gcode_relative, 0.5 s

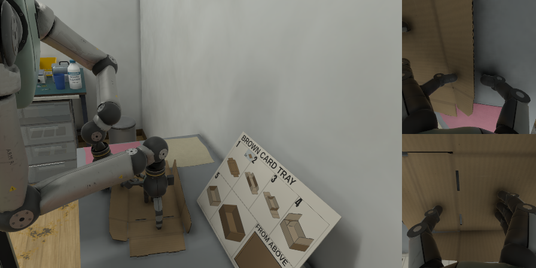R 399 -106 19, 1 0 -100, 12 99 1, 105, tips 0 -62 145, 23 61 146, 0 61 147, -23 60 147. L 296 64 11, 23 -5 -97, -92 32 -23, 39, tips 0 29 129, 23 -103 129, 0 -28 130, -23 -103 129. Base. Camera 202 -793 670, 39 80 -45, 91 -41 8

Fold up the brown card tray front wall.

T1 G91 G1 X0.0 Y0.0 Z0.0 A0.0 B0.0 C0.0 S91.1
T1 M100 (thumb) 0.0 -1.1 0.0
T1 M100 (index) 0.0 -1.1 0.0
T2 G91 G1 X18.9 Y-3.1 Z-0.6 A0.5 B-0.1 C-4.2 S39.4
